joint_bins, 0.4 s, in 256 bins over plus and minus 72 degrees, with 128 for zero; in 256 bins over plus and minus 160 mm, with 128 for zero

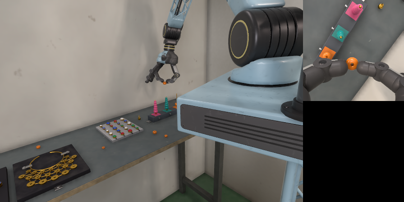R joints 46 38 14 105 5 39 -56, 618 -334 191, 11 17 -98, 95 28 15, 13, tips 0 -21 158, 30 94 176, 0 15 160, -30 94 176. Torso joints 609. Base. Camera -55 582 457, 62 -72 -31, -77 -63 -7

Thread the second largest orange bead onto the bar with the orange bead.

137 131 139 120 109 146 78 0 128 128 128 128 128 128 128 128 128 128 128 128 128 128 128 128
